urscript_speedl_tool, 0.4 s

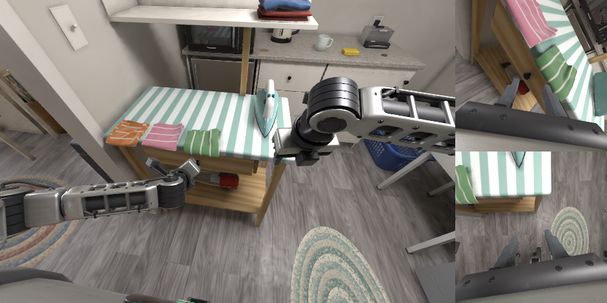R 156 338 270, 4 95 30, 100 -5 3, 54. L -144 486 356, -7 60 79, 77 -47 42, 49. Base. Head 9 49. Camera 1355, 0 75 66, 100 0 0

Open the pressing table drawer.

speedl(in_tool([0.000, 0.000, 0.000, 0.00, 0.00, 0.00]), a=5) # right
rq_move(129) # right
speedl(in_tool([-0.034, -0.025, 0.048, -0.22, 0.12, 0.60]), a=5) # left
rq_move(133) # left
set_base([0.000, 0.000, 0.000])
set_head([0.00, 0.00])
